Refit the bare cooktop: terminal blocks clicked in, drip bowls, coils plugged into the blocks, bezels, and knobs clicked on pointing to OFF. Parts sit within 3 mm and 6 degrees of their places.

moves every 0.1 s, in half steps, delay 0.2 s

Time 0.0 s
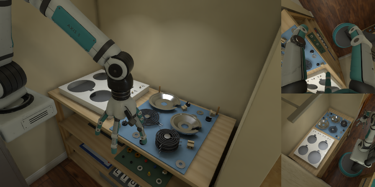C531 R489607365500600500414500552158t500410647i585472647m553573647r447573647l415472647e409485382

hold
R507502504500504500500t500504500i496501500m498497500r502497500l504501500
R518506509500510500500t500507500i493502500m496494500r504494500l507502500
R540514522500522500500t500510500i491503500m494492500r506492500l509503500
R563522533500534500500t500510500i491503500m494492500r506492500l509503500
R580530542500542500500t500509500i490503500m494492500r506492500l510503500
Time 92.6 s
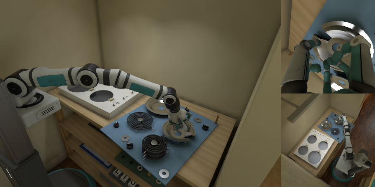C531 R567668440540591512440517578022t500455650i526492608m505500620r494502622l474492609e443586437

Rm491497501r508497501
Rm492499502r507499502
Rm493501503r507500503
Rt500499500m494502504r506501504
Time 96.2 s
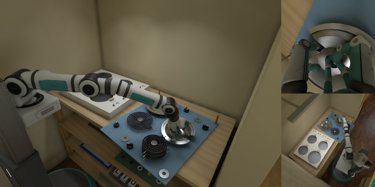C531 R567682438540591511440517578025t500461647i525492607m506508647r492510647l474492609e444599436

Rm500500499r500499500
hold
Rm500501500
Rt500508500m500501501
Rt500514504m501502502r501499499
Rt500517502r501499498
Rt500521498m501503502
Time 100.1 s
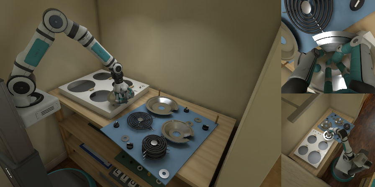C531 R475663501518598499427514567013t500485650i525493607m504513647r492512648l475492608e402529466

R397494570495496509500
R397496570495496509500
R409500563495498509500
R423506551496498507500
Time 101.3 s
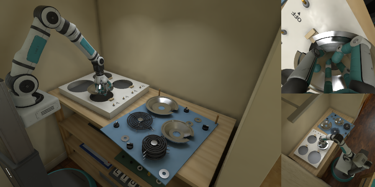C531 R436665528509599491423512563013t500485650i525493607m504513647r492512648l475492608e387527480

hold
R503498497
hold
hold
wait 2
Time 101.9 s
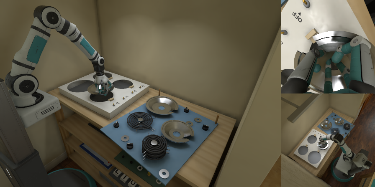C531 R436665528509599491423512563013t500485650i525493607m504513647r492512648l475492608e388527480

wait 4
R501512498t500515493m501493497r500499499
R499526498
R499534498502498501500r500498499
R499536498t500514493m500492497
R499534496r499495499
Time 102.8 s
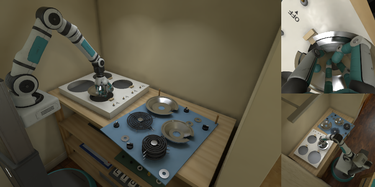C531 R436669528509599491423512562015t500485650i525492607m505514648r493515648l475492608e389529482

R501532498t500508496m500495498r499496499
R501526498502500499500
R499522498
R499518498
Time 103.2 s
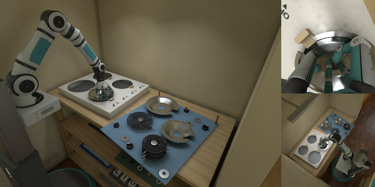C531 R436677528509599492422512562016t500485650i525492607m505515648r492515649l475492608e392532485

R498514499
R500508500t500505498r499497499
R501506498
hold
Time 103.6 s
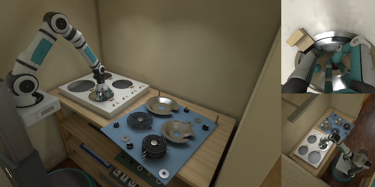C531 R436681528509599492422512562016t500484650i525492607m505515648r492515649l475492608e394535487

hold
Rt500498500m501501500r499501500
hold
Rt500498500m501501500
Rt500498500m501501500r499501500
Rt500498500m502501500r498501500
Rt500498500
Rt500498500r497501501
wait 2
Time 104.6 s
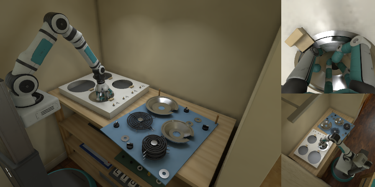C531 R436681528509599493422512562021t500479651i525492607m505516647r492516648l474492608e394535488

R499500498t500495499m501500501r498501501
Rr497501501
R496498499m501500501
R496496501t500495499r496501501
R498496501m502500500
R498494501t500495499m501500500
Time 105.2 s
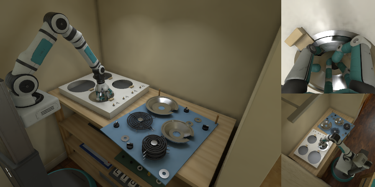C531 R436681528509599493422512562025t500474650i525492608m506516648r491516649l474492608e394535488

R498492501t500495499m500500499r500501501
R498490499t500494499r502501500
Rt500494500m500500499r502500499
R499496498t500496499m502499500r498501500
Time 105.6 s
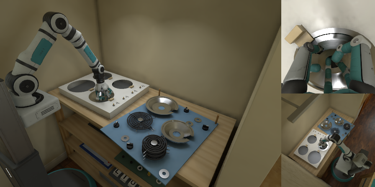C531 R435680529509599493422512562030t500468648i525492608m507516648r489517649l474492608e393534488

R501498498t500499499m503499500r498499498
R501488498t500501499
R501472498t500502499m502500499
R504450493
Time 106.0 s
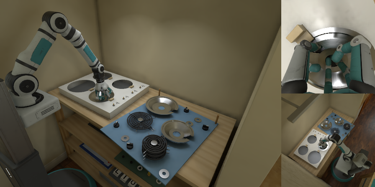C531 R435679529509599493422512562033t500463647i525492608m508515647r489517649l474492608e393534487

R514434487
R537438473503502497500m501500500
R563454454504502495500
R584472439504502493500r500500499
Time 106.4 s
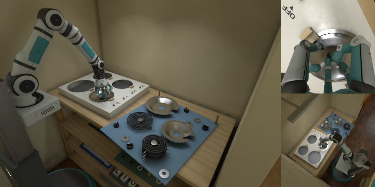C531 R437670528509599493422512562032t500465646i526492608m510515646r489516647l474492608e389529482

R597486432506502493500
R602498429506504493500
R602502429507504491500
R600502429507502490500
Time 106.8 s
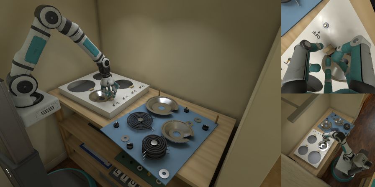C531 R454663516514599497424513564032t500465646i526492608m510514646r489516646l474492608e393526473

R600502429507502490500
R600502429509504492500
R600502429509504492500
R602502429507504491500
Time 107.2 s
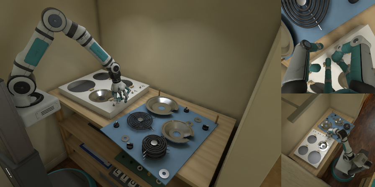C531 R476664501519598502426514566032t500465646i526492608m511514646r489516646l474492608e402529466

R599502431507504491500
R599502431507504491500
R599502431507504490500
R597502430507502490500
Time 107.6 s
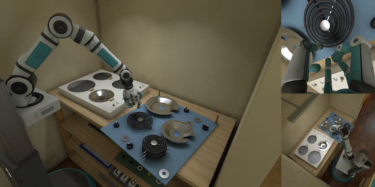C531 R499665486524597507429513569032t500465646i526492608m511514646r489516646l474492608e412534459

R597502430507502491500
R599502431509504492500
R599502431509504492500
R597502430509504490500
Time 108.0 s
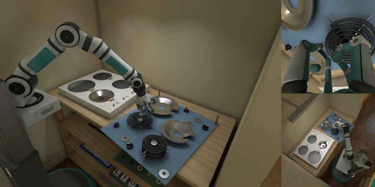C531 R521665471530595511431513571032t500465646i526492608m511514646r489516646l474492608e423543451

R597502430507504490500
R597500432507504491500
R594500433509502492500
R584500441507502491500
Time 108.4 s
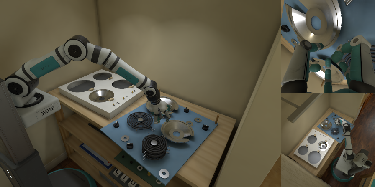C531 R544666455536592516434513574032t500465646i526492608m511514646r489516646l474492608e433557443

R568500451506502493500
R549498466504502495500
R529498479504502495500
R513496489
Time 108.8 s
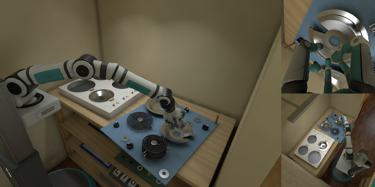C531 R562667443540589521435511575032t500465646i526492608m511514646r489516646l474492608e441577436

hold
hold
R498496499
hold
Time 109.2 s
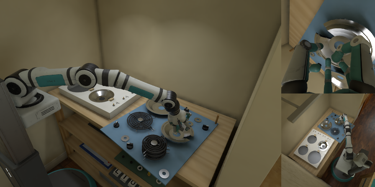C531 R567667440542588522436511576032t500465646i526492608m511514646r489516646l474492608e442585434

Rt500496500m498497500r502497500
Rm495494500r504494500
Rt500497500
Rr503496500
